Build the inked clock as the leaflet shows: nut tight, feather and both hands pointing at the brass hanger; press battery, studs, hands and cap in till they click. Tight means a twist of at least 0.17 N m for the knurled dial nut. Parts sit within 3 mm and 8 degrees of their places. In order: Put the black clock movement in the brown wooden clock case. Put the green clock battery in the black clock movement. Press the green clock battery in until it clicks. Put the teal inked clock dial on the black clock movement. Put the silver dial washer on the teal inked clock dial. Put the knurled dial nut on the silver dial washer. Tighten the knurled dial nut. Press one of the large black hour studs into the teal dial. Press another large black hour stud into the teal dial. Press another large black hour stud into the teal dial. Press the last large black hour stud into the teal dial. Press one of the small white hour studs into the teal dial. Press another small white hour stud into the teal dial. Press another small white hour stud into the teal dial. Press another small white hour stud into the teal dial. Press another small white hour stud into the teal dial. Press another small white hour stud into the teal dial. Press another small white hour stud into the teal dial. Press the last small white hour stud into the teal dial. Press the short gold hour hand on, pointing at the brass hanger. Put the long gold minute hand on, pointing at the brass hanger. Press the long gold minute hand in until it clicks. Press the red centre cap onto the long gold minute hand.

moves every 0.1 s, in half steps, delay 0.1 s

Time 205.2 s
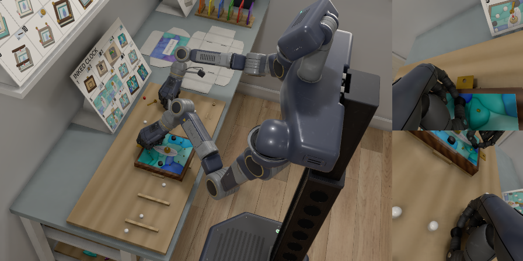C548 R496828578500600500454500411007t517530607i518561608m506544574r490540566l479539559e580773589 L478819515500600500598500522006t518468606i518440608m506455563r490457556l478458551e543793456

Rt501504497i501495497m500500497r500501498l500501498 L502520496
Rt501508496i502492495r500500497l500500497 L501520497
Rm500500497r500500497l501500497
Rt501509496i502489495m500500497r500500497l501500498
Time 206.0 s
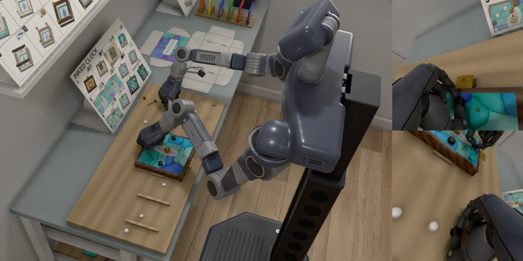C548 R496828578500600500454500411005t518532606i519560608m507544568r491540560l479540554e579772589 L478820515499600501598500522006t517468606i518440607m506455563r490457556l478458551e543793456

R500454493500498500500m500500497r499501498l500501498 L501502497t500502500i500499500
R505440482500494500500 L501500497t500503501i500497500
R510442459500486500500 Lt500504500i499495500
R518460427500476500500m500501498r500501499l500501499 L502494496t500505501i499494500m500501503r500501502l500501501
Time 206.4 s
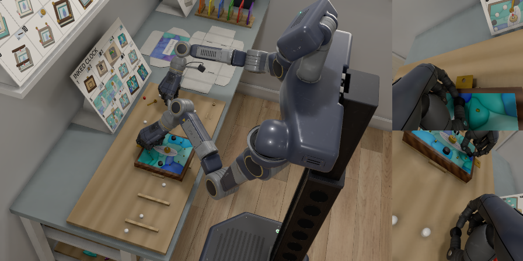C548 R496819576500600500456500410005t518532607i518560608m507544565r490541558l479540552e580770591 L478820515501600500598499522008t517470606i518438607m506455563r490457556l478458551e543794457

R519478404500468500500e487500495 L502484496t500503500m500501507r500503503l501503503
R519492394500466500500e480502492 L501470497m500502507r500502506l500501504
R523498392500464500500r500501499l500501499e474506487 L505462487500506500500m500500506r500501504l501501503
R523500392499464498500e469508483 L513456466500516500500m500500504r500500503l500499504
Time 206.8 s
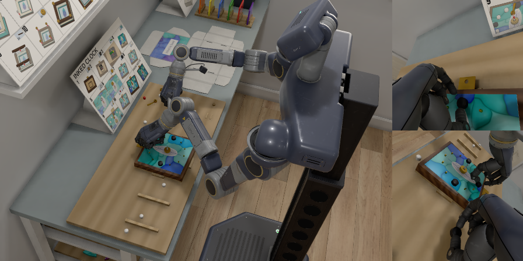C548 R500814558500600500476500403006t518532607i518560608m507545563r490541557l478541551e578770590 L478817515500600500598500522014t517474606i517433607m506457569r490460559l478461554e542793457

R521498390499464498500t501508496r500501499e462504480 L522464444500528500500m500500503r500500502l501501504
R523498389500464500500i502490495e456502479 L529480422500538500500m500500502r500500502l501500504
R523498389500464500500 L533494407500544500500r500500502l500500502
R523498392498464501500 L535498403500548500500r500500502l500500501
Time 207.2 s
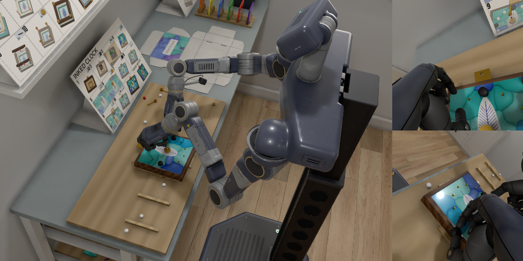C548 R505814534500600500504500400006t518532607i519560608m507545563r490542556l478542551e571771586 L483809504500600500600500502014t517474606i517432607m506457573r490460563l479461558e548797448

R520500399498466501500 L534500406500548500500r500500502
R520502409500468500500 L532504410500546500500
R516502428500474500500e455492470 L528516425500538500500
R510502452500484500500t500507496i500491495e469492480 L521534446500526500500
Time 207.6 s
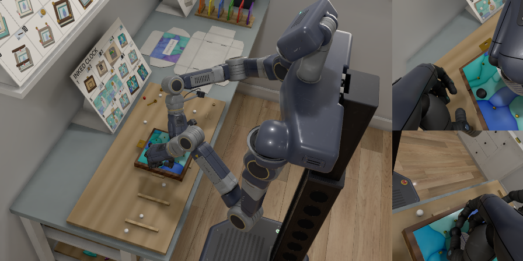C548 R509814511500600500531501405006t518532607i520560609m507545563r490543556l478542551e559771579 L490810483500600500594500466014t517474606i517432607m506457574r490460566l479461560e564801432

R506502474497492499500 L513542469498516501500
R503502491t501507496 L506538488
L503526498
L502510499500500500500
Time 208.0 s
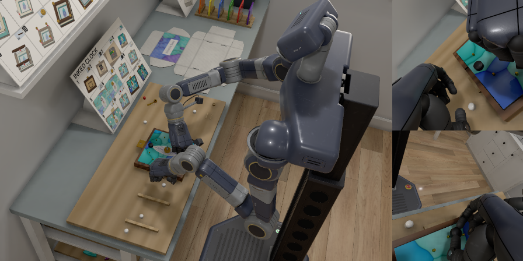C548 R511814504500600500538500408006t517532607i518560608m507545563r490543556l478542551e555771576 L493818475500600500589500454014t517474606i517432607m506457574r490460566l479461560e575801427

hold
hold
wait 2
L501500502
L502500503
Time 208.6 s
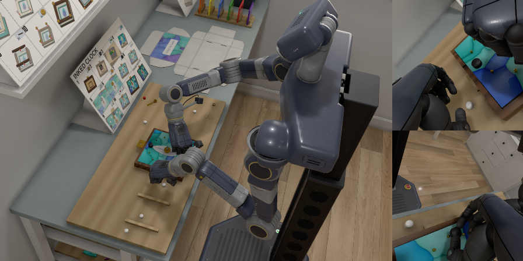C548 R511814504500600499538499408006t518531607i518560608m507545563r490543556l478542551e555771576 L493819475500600500589500454014t517474606i517432607m506457574r490460566l479461560e576800427

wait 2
L502500499
hold
R502500499 L502502499
R500510500 L502512499
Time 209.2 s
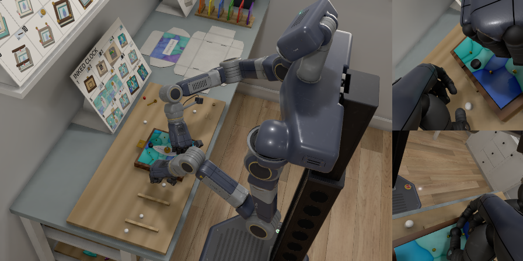C548 R511814504500600499538499408006t518531607i518560608m507545563r490543556l478542551e555771576 L493819476500600500589500454014t517474606i517432607m506457574r490460566l479461560e576800427

R500520500 L502524499
R502518499 L502530499
R502514499 L502528499
R503514501501500502500 L502524499
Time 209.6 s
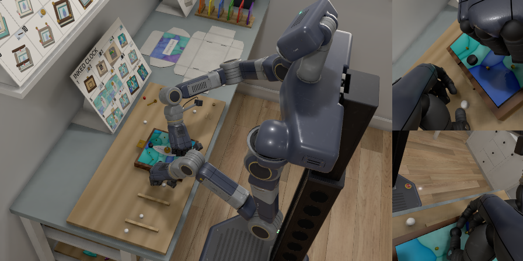C548 R510817504500600499538499408006t518531607i518560608m507545563r490543556l478542551e556772575 L493824476500600500589500454014t517474606i517432607m506457574r490460566l479461560e578800426

R503512501 L502520499
R502506499 L503512501
hold
hold
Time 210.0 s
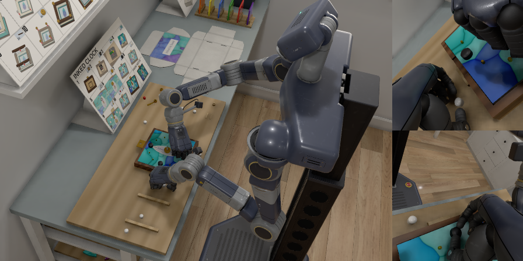C548 R510820505500600500538500408006t518532607i518560608m507545563r490543556l478542551e556773575 L493828475500600500589500454014t517474606i517432607m506457574r490460566l479461560e580800425

hold
R502506499t500511494i503487492 Lt500495500i500505500
R502510499t500512494i503486492
R503512501 Li500505500
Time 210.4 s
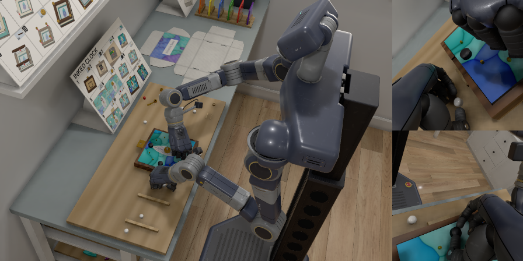C548 R510820504499600500538500408006t518532606i519560608m507545563r490543556l478542551e556773575 L493828476500600500589500454011t517472606i517435608m506457574r490460566l479461560e580800425

R503516501 Lt500498500i500505500
R503518501 Li501505500
R503520501 Lt500498500i501505500
R502520499 Lt500497500
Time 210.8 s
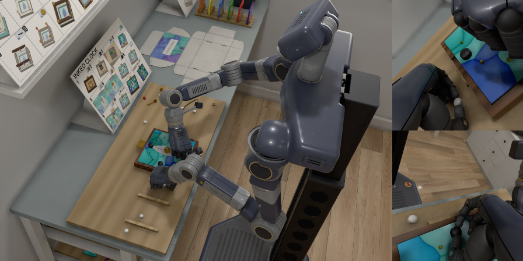C548 R510820505499600499538500408005t516532605i521560608m507545563r490543556l478542551e557773574 L493828476500600500589500454005t517468607i518441608m506457574r490460566l479461560e580800425

Li499500500
Lt501497498i501504498m500500499r500500499l500500499
L499500498t501492495i502509495m500500497r500500497l501500497
Rt502509497i499488495 Lt502489493i503512492
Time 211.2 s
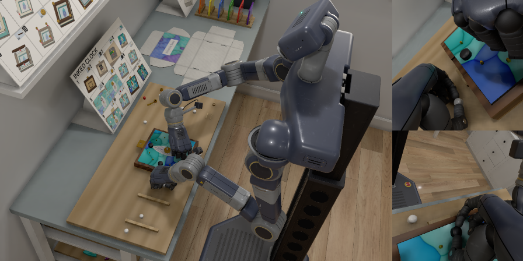C548 R510820505499600499538499408005t516532605i521561607m507545563r490543556l478542551e557773574 L493828476500600500589500454002t518467606i519442608m507456573r490460565l478461559e580800425

R502510499t501503499i500496499 Lt501489494i502512493m500500497r500500497l501499497
R502502499t500499500i501500500 L502496499t501488494i499513493m500500497r500500497
R502502499t500497501i501502500 L502482499m500500497r500500497l500500498
R503500498t499496500i500503500 L500466500t502491496i495508495m500500497r500500497l500500498
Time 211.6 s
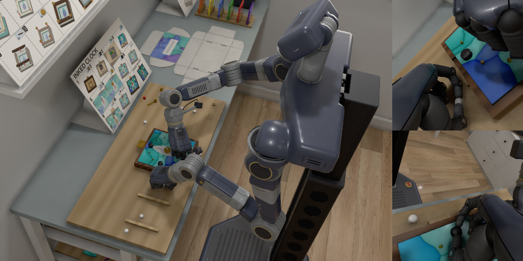C548 R510820505500600500538500408006t516532605i521561608m507545563r490543556l478542551e556773574 L493828476500600500589500454001t517466606i523444608m507456569r490460561l479460555e579800425

R504496499t499495502i500504500 L497450507t502494497i498507496m500500497l500500498
R503492501t500496500i498505500m500499505r500500503l500498504 L494440519500496500500t502495497i500507496m500500497r500499497l500499498
R502478503t502498500m500498507r500499504l500499503e493486507 L482450544500492500500i501506497m500500497l500499498
R502466510500504500500i498502500m500498507r500498507l501498506 L469468568500490500500
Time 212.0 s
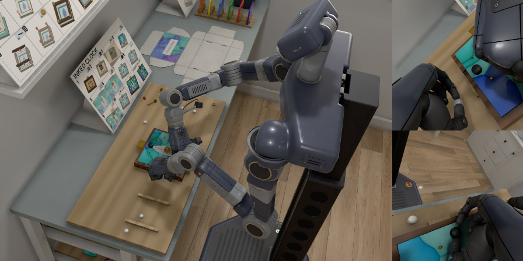C548 R510819505500600500538500408014t515526606i520567608m507544566r490542558l478541553e557773575 L491816479499600500590500456002t518466607i518443608m507456565r491459558l479460553e574801428

R507468541500514500500i498500500m500500506r500499504l500500503 L460486583499488498500m500499498r499499499l500499499
R512476574500524500500i498500500r500500503l500500503 L458496587500486500500l500499499
R517488595500532500500m500501503r500500502l500500502 L464498581501486502500i501507496m500499499r499498499
R518496604500536500500e584508541 L470498569501488502500t501493496
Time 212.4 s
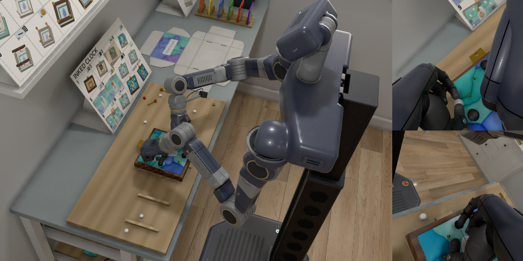C548 R512813516499600500526500403014t517526606i518567608m507543573r490541563l478540557e563772581 L482814497500600500594500465002t518467607i518443608m507455563r490458556l478458551e556801437

R520500606500536500500t500500501r500500502e584504534 L478502549500492500500t501492496i502508495
R517500605502536499500r500500502l501500501e580504525 L486504529500496500500t501491495i502509494
R517500605501536497500e575504516 L494502512501498502500
R517498605502534499500l500499501e568502511 Li502510494
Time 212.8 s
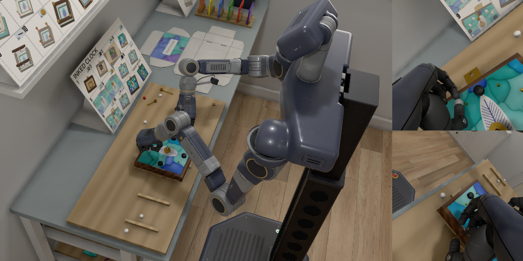C548 R515813540499600500497500400014t517526607i517567608m507544574r490541566l479540559e582774588 L478814507500600499595499470002t518467607i519443608m507455563r490457556l478458551e548798445

R518498604500534500500l500499501e562500508 Lt502490495
R517502602500534500500e555498506
R515510592502532499500
R511518575502526499500
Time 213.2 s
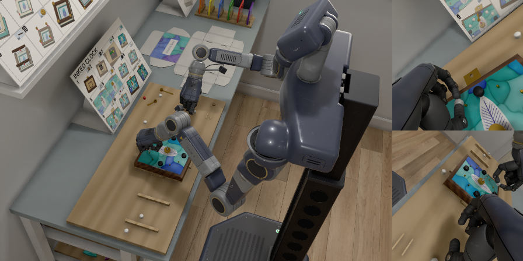C548 R519814564500600499471499404014t517526607i517567608m507544574r490541566l479539560e597775590 L478814507500600499595500470002t518466607i520443608m507455563r490457556l478458551e548798445

R505524543502516499500
R502528513
R502518499
hold
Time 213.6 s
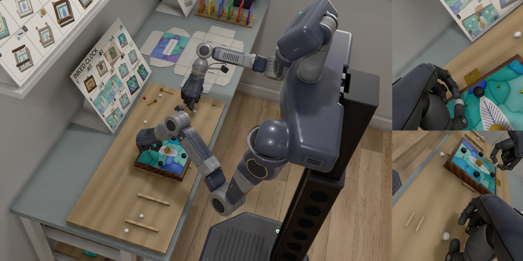C548 R520819572500600500462500408014t517526607i517567608m507544574r490541566l479539560e601776588 L477814507500600500595500470002t518466607i520443608m507455563r490457556l478458551e548798445

hold
hold
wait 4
R502512499 L502510496
R501524497 L502518496
